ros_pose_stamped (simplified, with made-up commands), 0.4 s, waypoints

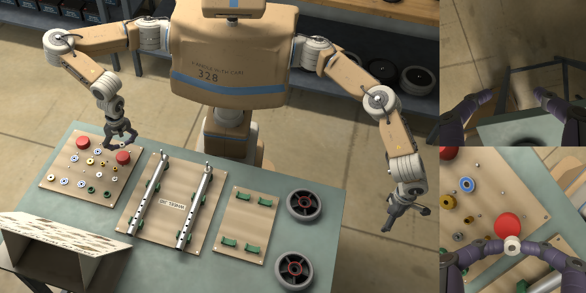R 287 -347 74, 0 0 -100, -61 80 -1, 16, tips 0 -18 129, 0 15 130. L 430 580 80, 0 0 -100, 95 -31 0, 56, tips 0 37 146, 0 -36 147. Base. Camera 1148 134 1344, -58 -9 -81, -16 99 1
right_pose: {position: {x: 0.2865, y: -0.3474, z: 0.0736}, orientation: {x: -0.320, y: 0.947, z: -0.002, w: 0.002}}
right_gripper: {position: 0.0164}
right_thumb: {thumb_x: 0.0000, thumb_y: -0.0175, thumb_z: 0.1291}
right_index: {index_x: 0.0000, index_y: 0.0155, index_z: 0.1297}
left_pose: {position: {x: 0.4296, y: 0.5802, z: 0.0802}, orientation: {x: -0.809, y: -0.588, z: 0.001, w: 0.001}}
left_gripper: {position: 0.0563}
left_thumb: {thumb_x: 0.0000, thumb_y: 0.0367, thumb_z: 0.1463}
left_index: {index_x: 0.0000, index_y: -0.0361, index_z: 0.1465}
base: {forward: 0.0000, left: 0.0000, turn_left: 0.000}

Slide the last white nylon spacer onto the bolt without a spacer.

right_pose: {position: {x: 0.3111, y: -0.1909, z: 0.1163}, orientation: {x: -0.320, y: 0.947, z: 0.000, w: -0.001}}
right_gripper: {position: 0.0018}
right_thumb: {thumb_x: 0.0000, thumb_y: -0.0118, thumb_z: 0.1262}
right_index: {index_x: 0.0000, index_y: 0.0074, index_z: 0.1255}
left_pose: {position: {x: 0.4299, y: 0.5816, z: 0.0795}, orientation: {x: -0.809, y: -0.588, z: 0.001, w: 0.000}}
left_gripper: {position: 0.0566}
left_index: {index_x: 0.0000, index_y: -0.0364, index_z: 0.1465}
